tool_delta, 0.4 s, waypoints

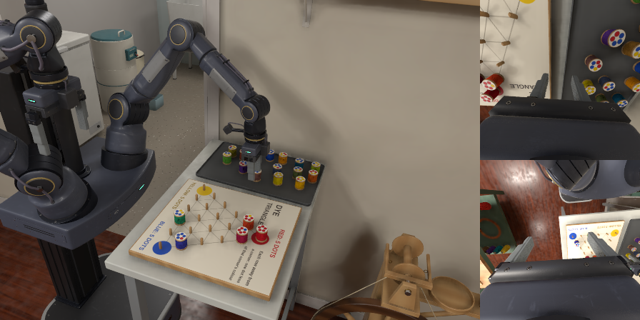R -368 420 717, 0 100 0, 35 0 94, 110. L 72 696 996, 5 100 -2, 38 0 92, 46. Base. Camera 791, 2 55 84, 100 -4 0

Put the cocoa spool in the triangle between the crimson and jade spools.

R500500500500500500500 L516568510500505499500 B500500500
